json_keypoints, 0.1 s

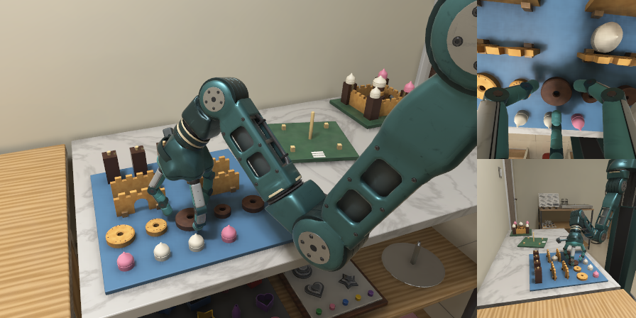R 468 119 38, 0 0 -100, -65 -76 0, 66, tips 0 -41 152, 35 20 153, -35 20 153. Base. Camera -66 398 514, 69 -51 -52, -60 -80 0
{"arm": {"points": [467.8, 119.3, 158.1, 495.8, 151.6, 38.1, 440.3, 86.4, 38.2], "thumb": [0.0, -41.4, 152.4], "index": [35.4, 20.5, 152.7], "middle": [-35.4, 20.4, 152.7]}, "base": [0.0, 0.0, 0.000]}

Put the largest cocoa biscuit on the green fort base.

{"arm": {"points": [467.8, 119.2, 149.2, 496.0, 151.8, 29.2, 440.3, 86.3, 29.1], "thumb": [0.0, -42.0, 152.3], "index": [35.5, 21.1, 152.7], "middle": [-35.4, 21.0, 152.7]}}
